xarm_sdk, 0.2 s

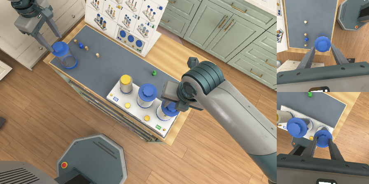R 548 -200 201, -1 0 -100, 27 -96 0, 43. L 509 355 197, 0 0 -100, -97 -26 0, 62. Base. Camera 350 -139 785, 28 13 -95, 55 -83 5
right.set_servo_cartesian([547.8, -199.8, 201.1, -179.9, 0.4, 15.4])
right.set_gripper_position(283)
left.set_servo_cartesian([509.0, 355.1, 197.2, -179.9, -0.2, -75.2])
left.set_gripper_position(415)
base.move(0.0, 0.0, 0.0)

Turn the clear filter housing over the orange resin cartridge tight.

right.set_servo_cartesian([549.9, -198.4, 200.4, -180.0, 0.0, -16.6])
right.set_gripper_position(217)
left.set_servo_cartesian([509.6, 355.5, 196.8, -180.0, -0.2, -75.2])
base.move(0.1, 0.0, 0.0)
